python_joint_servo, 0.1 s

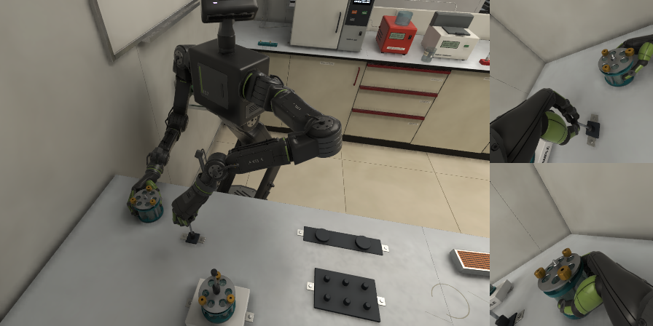R joints 13 8 -40 94 -4 -22 90, 515 86 37, 30 88 -36, 95 -28 12, 71, tips 15 10 124, 21 103 125, 4 90 126, -13 93 122, -27 93 108. L joints 110 69 -123 115 68 -42 37, 476 280 114, 0 0 -100, -94 34 0, 6, tips 15 -34 124, 24 -54 125, 6 -57 125, -10 -40 64, -21 -39 58. Torso joints 451. Base. Camera 726 740 824, -54 -49 -69, -68 73 1
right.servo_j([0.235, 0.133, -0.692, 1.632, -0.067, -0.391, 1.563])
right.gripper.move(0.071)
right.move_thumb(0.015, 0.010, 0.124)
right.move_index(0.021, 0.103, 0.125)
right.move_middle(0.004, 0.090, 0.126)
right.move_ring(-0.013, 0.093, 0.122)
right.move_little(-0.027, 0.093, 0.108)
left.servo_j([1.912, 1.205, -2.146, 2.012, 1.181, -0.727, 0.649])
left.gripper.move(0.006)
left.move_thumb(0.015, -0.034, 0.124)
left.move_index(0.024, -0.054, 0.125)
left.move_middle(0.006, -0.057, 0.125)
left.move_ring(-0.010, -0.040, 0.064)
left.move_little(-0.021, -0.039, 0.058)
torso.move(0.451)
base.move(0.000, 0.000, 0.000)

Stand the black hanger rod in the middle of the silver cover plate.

right.servo_j([0.234, 0.133, -0.692, 1.633, -0.072, -0.391, 1.560])
right.gripper.move(0.056)
right.move_thumb(0.015, 0.035, 0.121)
right.move_index(0.022, 0.089, 0.128)
right.move_middle(0.004, 0.081, 0.125)
right.move_ring(-0.012, 0.089, 0.122)
left.servo_j([1.938, 1.213, -2.131, 2.019, 1.218, -0.757, 0.624])
left.gripper.move(0.000)
left.move_thumb(0.016, -0.041, 0.122)
left.move_index(0.023, -0.052, 0.125)
left.move_middle(0.006, -0.054, 0.124)
left.move_ring(-0.010, -0.040, 0.061)
left.move_little(-0.020, -0.039, 0.056)
